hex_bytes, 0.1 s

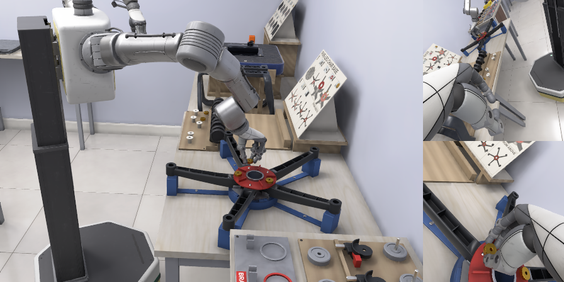R 162 726 1278, 0 100 -1, 88 1 47, 17, tips 16 33 134, 26 65 135, 7 67 135, -11 46 60. L -361 527 2118, 0 100 0, -54 0 84, 4, tips 17 -36 122, 19 -66 124, 7 -47 80, -11 -43 71. Base. Camera 1620, 2 46 89, 100 -4 0

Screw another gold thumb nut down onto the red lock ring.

800800800800800800FAF800800800800800800800800800800800800800800800800800800F6F800800800800800800800800800800800800800800800
